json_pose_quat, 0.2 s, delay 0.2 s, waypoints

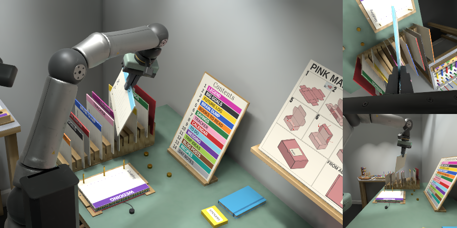R 304 -461 348, 32 23 -92, 27 91 32, 2. Camera -1069 356 1282, 68 -49 -54, -56 -83 6
{"arm": {"position": [0.304, -0.461, 0.348], "rotation": [0.144, 0.161, 0.966, 0.141], "gripper": 0.002}}

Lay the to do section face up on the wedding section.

{"arm": {"position": [0.246, -0.416, 0.314], "rotation": [0.281, 0.322, 0.860, 0.281], "gripper": 0.000}}
